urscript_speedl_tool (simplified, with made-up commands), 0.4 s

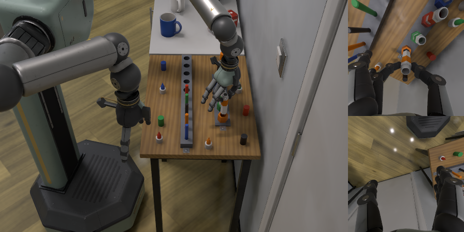R -126 895 764, 0 100 0, 25 0 97, 126, tips 0 -75 145, 23 74 147, 0 74 147, -23 74 147. L 180 1026 1066, -1 100 1, 88 0 48, 16, tips 0 18 144, 23 -79 145, 0 -16 146, -23 -78 145. Base. Camera 1156, -1 73 69, 100 1 0

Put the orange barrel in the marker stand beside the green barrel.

right: speedl(in_tool([0.000, 0.000, 0.000, 0.00, 0.00, 0.00]), a=5)
right: rq_move(0)
right: set_thumb([0.000, 0.000, 0.000])
right: set_index([0.000, 0.000, 0.000])
right: set_middle([0.000, 0.000, 0.000])
right: set_ring([0.000, 0.000, 0.000])
left: speedl(in_tool([-0.002, 0.000, 0.008, 0.00, 0.00, 0.00]), a=5)
left: rq_move(253)
left: set_thumb([0.000, 0.000, 0.000])
left: set_index([0.000, 0.000, 0.000])
left: set_middle([0.000, 0.000, 0.000])
left: set_ring([0.000, 0.000, 0.000])
set_base([0.000, 0.000, 0.000])
